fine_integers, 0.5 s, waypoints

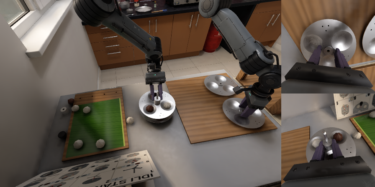R 351 -11 91, 81 -11 -58, -14 -99 0, 27. L 481 381 35, 0 0 -100, -87 49 0, 45. Base. Camera 755 -148 587, -67 10 -74, 20 98 -5
35066,-1133,9095,27308,-1911,14060,2677,48112,38143,3460,-15838,27125,55,4502,0,0,0

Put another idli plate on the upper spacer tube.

35037,-1160,8984,27346,-1905,13983,3777,48074,38199,3458,-15829,27115,47,1602,17,-3,3
